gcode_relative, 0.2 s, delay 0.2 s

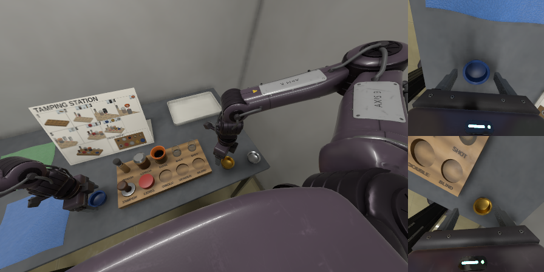R 359 -205 115, 0 0 -100, 61 -79 0, 82. L 399 360 42, 0 1 -100, 100 5 0, 86. Base. Camera 123 -25 656, 54 -21 -81, -36 -93 0

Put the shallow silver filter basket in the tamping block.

T1 G91 G1 X-7.2 Y-43.4 Z-5.8 A-0.2 B0.2 C-2.5 S85.2
T2 G91 G1 X-0.1 Y-0.7 Z-3.1
